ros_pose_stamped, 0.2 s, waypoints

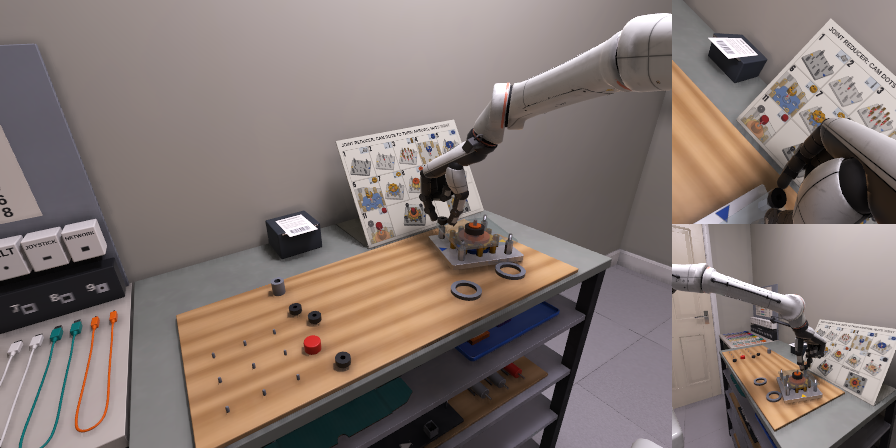R 645 -289 889, -4 -1 -100, 100 1 -4, 15, tips 21 41 177, 23 92 178, 9 63 98, -14 59 88, -31 58 79. Base. Camera 187 414 1257, 71 -56 -42, -65 -76 -8
pose: {position: {x: 0.6454, y: -0.2889, z: 0.8891}, orientation: {x: -0.705, y: -0.709, z: 0.018, w: 0.013}}
gripper: {position: 0.0151}
thumb: {thumb_x: 0.0206, thumb_y: 0.0409, thumb_z: 0.1766}
index: {index_x: 0.0228, index_y: 0.0916, index_z: 0.1777}
middle: {middle_x: 0.0095, middle_y: 0.0631, middle_z: 0.0984}
ring: {ring_x: -0.0140, ring_y: 0.0591, ring_z: 0.0876}
little: {little_x: -0.0311, little_y: 0.0576, little_z: 0.0792}
base: {forward: 0.0000, left: 0.0000, turn_left: 0.000}

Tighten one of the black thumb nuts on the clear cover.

pose: {position: {x: 0.6455, y: -0.2891, z: 0.8892}, orientation: {x: -0.705, y: -0.709, z: 0.019, w: 0.013}}
gripper: {position: 0.0103}
thumb: {thumb_x: 0.0047, thumb_y: 0.0459, thumb_z: 0.1766}
index: {index_x: 0.0378, index_y: 0.0866, index_z: 0.1777}
middle: {middle_x: 0.0094, middle_y: 0.0630, middle_z: 0.0984}
ring: {ring_x: -0.0141, ring_y: 0.0592, ring_z: 0.0870}
little: {little_x: -0.0303, little_y: 0.0576, little_z: 0.0784}
base: {forward: -0.0001, left: 0.0000, turn_left: 0.000}
